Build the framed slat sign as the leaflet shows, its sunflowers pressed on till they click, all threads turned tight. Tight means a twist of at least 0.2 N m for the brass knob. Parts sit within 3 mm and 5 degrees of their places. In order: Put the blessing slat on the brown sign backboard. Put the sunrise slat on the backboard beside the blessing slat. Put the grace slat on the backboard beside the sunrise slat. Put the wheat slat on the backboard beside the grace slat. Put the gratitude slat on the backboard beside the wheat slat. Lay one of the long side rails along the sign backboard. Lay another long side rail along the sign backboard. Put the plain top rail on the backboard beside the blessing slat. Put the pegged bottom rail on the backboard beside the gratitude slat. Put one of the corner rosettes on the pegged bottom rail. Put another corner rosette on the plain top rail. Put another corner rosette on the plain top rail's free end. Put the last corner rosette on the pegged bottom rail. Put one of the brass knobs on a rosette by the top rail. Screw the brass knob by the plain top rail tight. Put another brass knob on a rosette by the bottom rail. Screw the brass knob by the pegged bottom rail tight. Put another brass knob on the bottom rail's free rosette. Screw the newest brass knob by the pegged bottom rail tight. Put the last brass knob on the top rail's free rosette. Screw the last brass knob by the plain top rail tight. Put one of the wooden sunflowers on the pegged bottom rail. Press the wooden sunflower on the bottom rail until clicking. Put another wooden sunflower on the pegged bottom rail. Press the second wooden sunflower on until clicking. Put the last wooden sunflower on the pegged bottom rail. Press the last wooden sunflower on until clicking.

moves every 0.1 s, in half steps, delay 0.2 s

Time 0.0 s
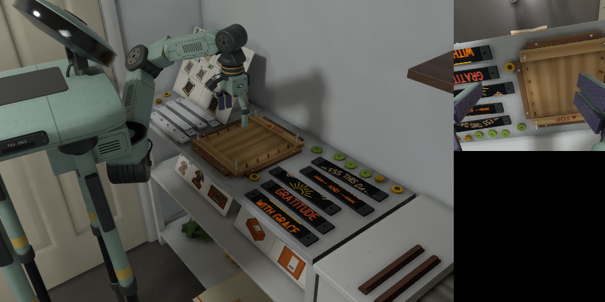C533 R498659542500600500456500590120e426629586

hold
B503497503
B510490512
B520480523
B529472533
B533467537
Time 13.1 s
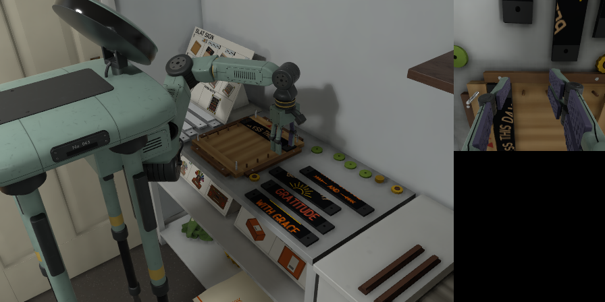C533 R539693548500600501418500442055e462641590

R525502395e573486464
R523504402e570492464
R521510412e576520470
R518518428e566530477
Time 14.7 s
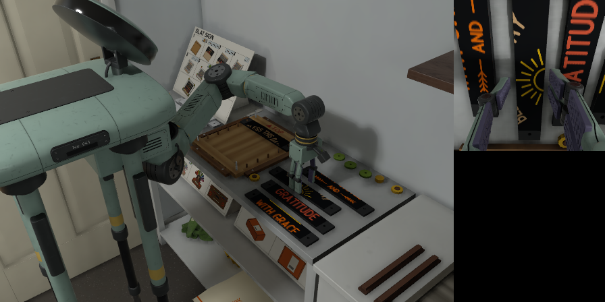C533 R549703513500600500419500442055e489647581

R500508500
hold
hold
R500500500500500500485
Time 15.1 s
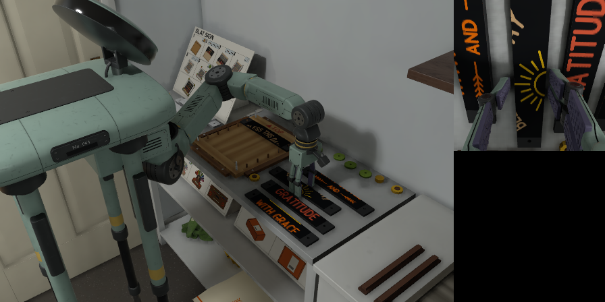C533 R548705513500600500419500442055e489648581

hold
hold
hold
hold
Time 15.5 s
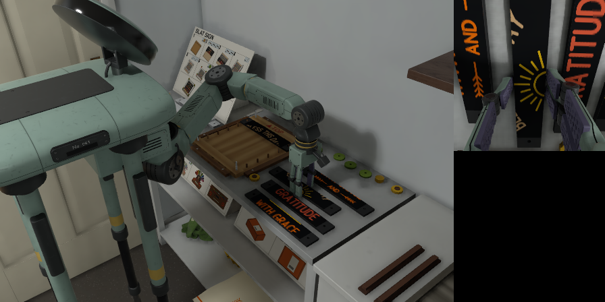C533 R548705513500600500419500442044e489648581

hold
R500500500500500500493
R500500500500500500504
hold
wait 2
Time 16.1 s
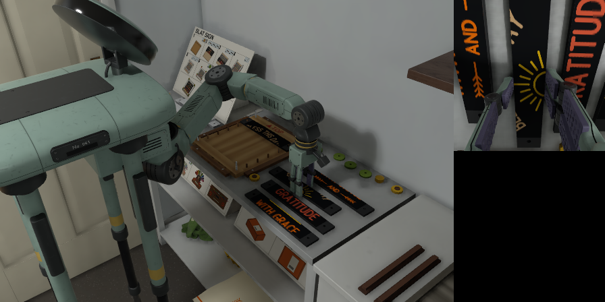C533 R548705513500600500419500442044e489648581

hold
R500478503
R495458510
R486448538
R475454567
R467468588
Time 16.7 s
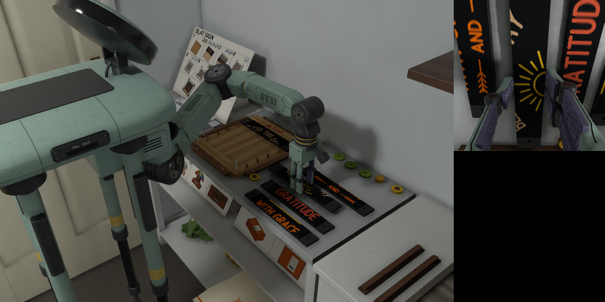C533 R548699514500600500419500442044e486645582

R463480598
R460492601
R460498603
R461500602
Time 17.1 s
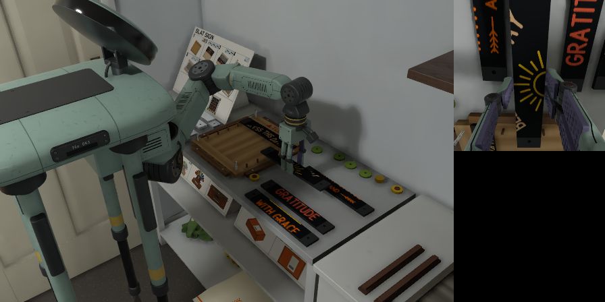C533 R541693533500600499419500442044e469647590

R463500601
R463500601e419506516
R461500602501502501500e416490507
R461500599e423494503
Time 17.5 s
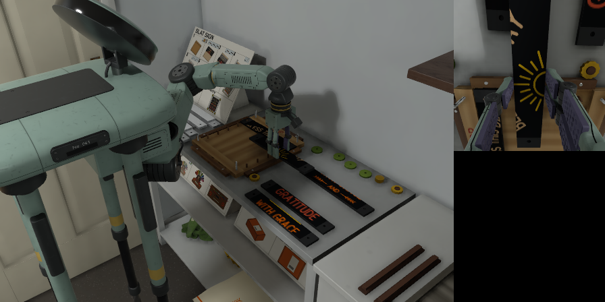C533 R532693553500600499419500442044e451650595

R461502599
R463506595
R467508588e446504498
R474516571e455486493
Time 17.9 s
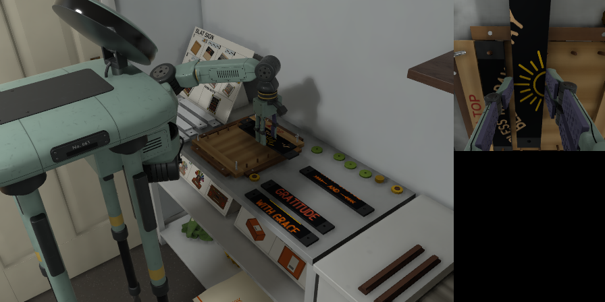C533 R524694574500600499418500442044e436652596

R480520552e466488493
R489516527
R497506511
hold
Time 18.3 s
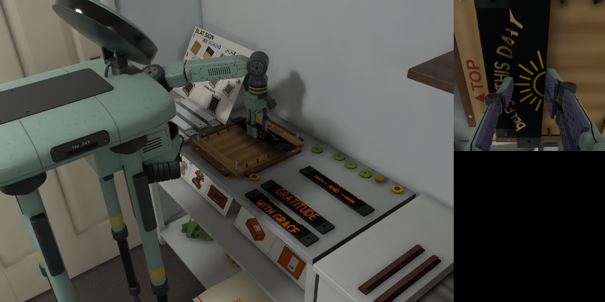C533 R518697587500600500418499442044e429651594

hold
hold
R501504499
R501510499
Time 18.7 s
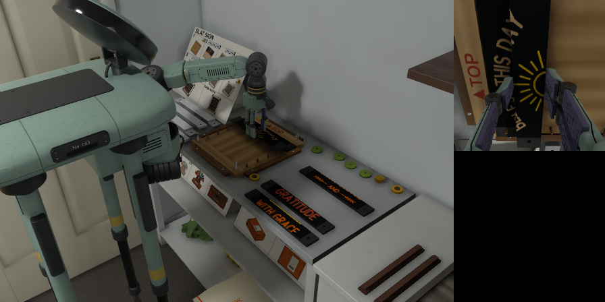C533 R518697588500600500418500442044e429651594

R500512500
R500512500
R500512500
R500514500
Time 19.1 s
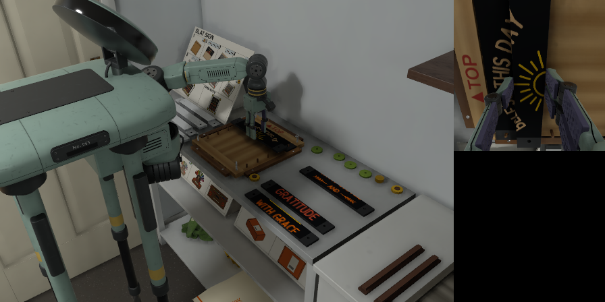C533 R518699588500600500418500443044e429652595

R500512500
hold
hold
R500502500500500500510
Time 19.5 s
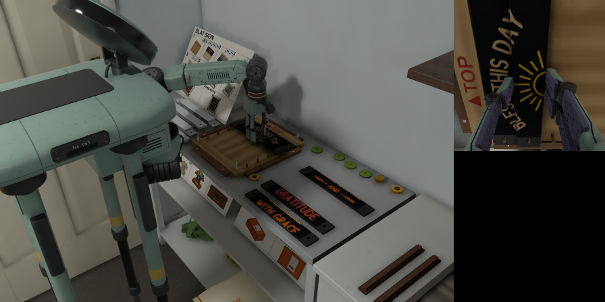C533 R518701588500600500418500443044e429653595

R500502500500500500508
hold
hold
R500490494
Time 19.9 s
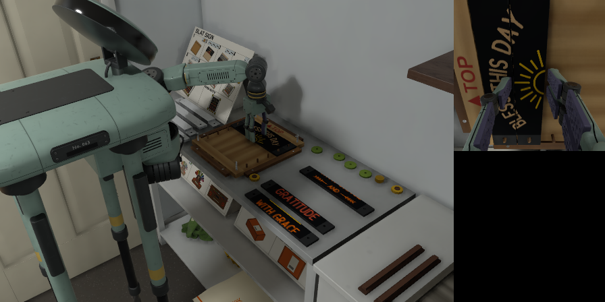C533 R518702588500600500418500443054e429653595

R502470484
R503456459
R505460424
R508476397
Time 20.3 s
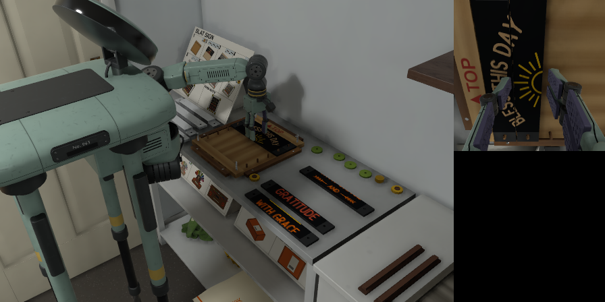C533 R518696584500600500418500443052e430650594

R509488384
R508494380
R508498383
R508500383
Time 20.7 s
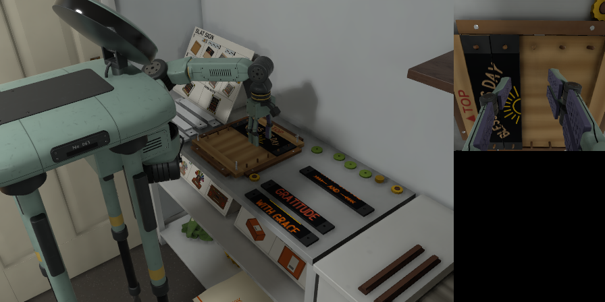C533 R521693561500600501418500443052e437644593

R508502380e575496495
R508500380e584500493
R509500381e594506489
R509500384e600506481
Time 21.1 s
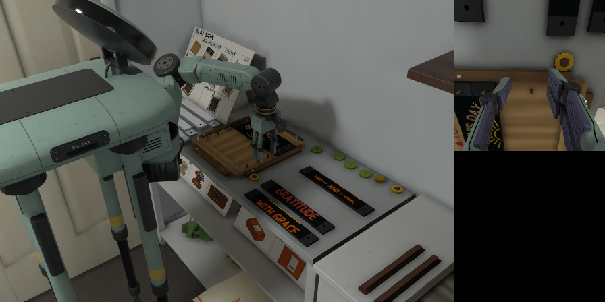C533 R523693537500600500418500443052e452641592

R508500383e601498471
R508500383e609504464
R508500380e612502453
R509504384e615518447
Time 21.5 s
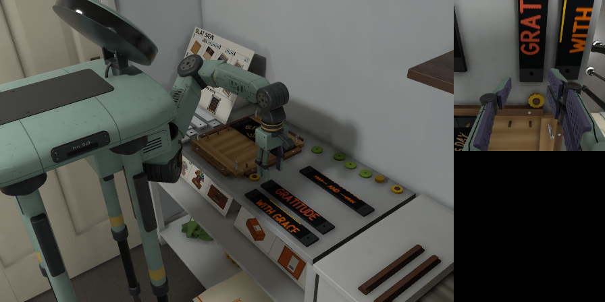C533 R525693513500600501418500442052e473640586

R508508394e601512441
R506514404
R507522425
R504524449
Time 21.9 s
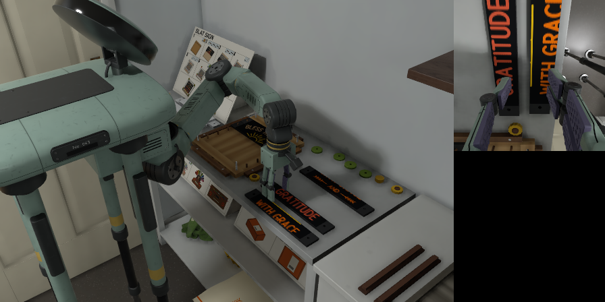C533 R527694491499600500418500443052e494642574

hold
R502504496
hold
R500500500
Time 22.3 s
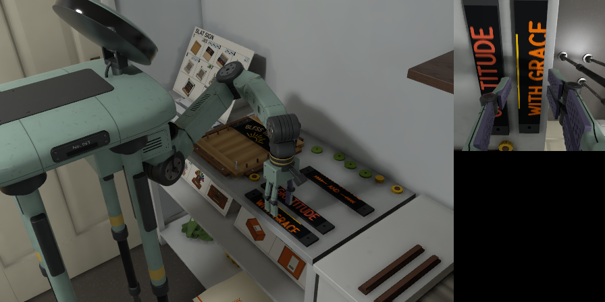C533 R528697484500600500418500443052e499641570

R500508500
R499528501
R499540501
R499536501
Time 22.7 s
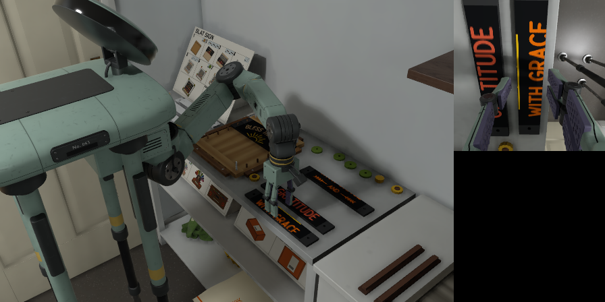C533 R528700484500600500418500443052e499642570

R500522500
hold
hold
R500500500500500500488
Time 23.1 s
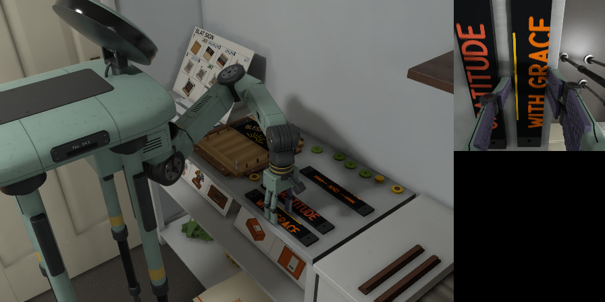C533 R527705484500600500418500443052e500644571

hold
R500500500
hold
R500500500500500500493
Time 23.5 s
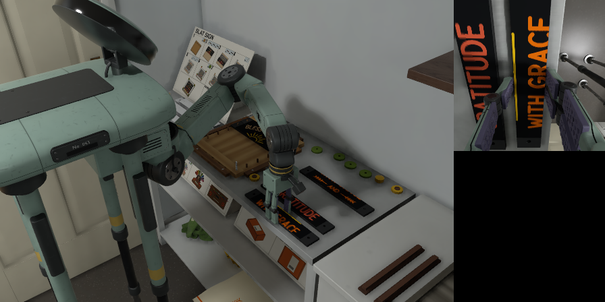C533 R527705484500600500418500443044e500644571

hold
hold
hold
R500474503
R500450511
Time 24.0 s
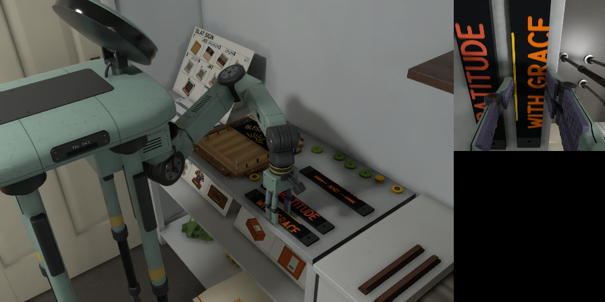C533 R527705484500600500418500443044e500644571

R501440542
R505448575
R507466601
R506486612
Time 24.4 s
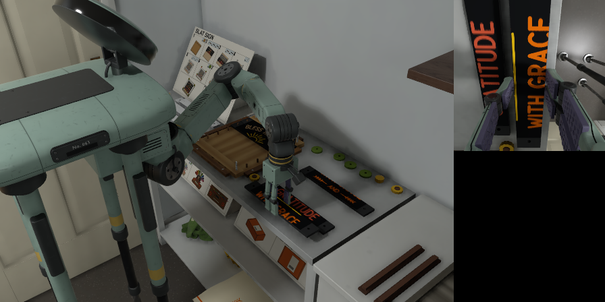C533 R527696490500600500418500443044e492642576

R502498616
R498500620
R493502619
R491502619e400510539
